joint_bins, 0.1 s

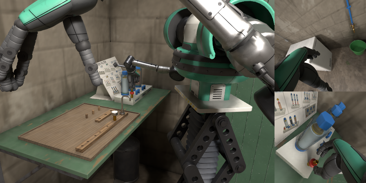R joints -17 35 40 91 3 -91 75, 209 -693 119, -2 3 -100, -34 -94 -2, 34, tips 15 21 124, 24 70 125, 7 70 125, -10 42 60, -21 40 54. L joints 21 70 16 111 72 -96 15, 418 426 462, 0 0 -100, -100 0 0, 96, tips 15 12 123, 21 -106 124, 4 -106 125, -13 -107 122, -28 -104 102. Torso joints 432. Base. Camera 332 748 542, -11 -95 -30, -99 11 1

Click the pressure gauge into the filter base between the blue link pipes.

126 128 132 139 130 120 124 135 128 127 128 128 129 128 128 130 128 128 128 128 128 128 128 128 128 128 128 128 128 128 255 128 128 128 128 128 128 128 128 128 128 128 128 128 128 128 128 128 128 128
